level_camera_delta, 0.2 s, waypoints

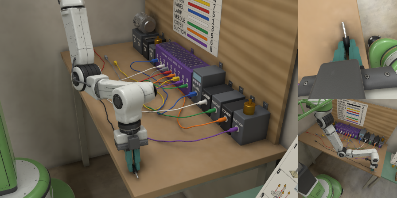R -59 697 842, 6 98 -18, -95 0 -30, 12. Base. Camera 1553, -1 48 88, 100 2 0

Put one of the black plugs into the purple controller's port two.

R511473512500500500488 B500500500
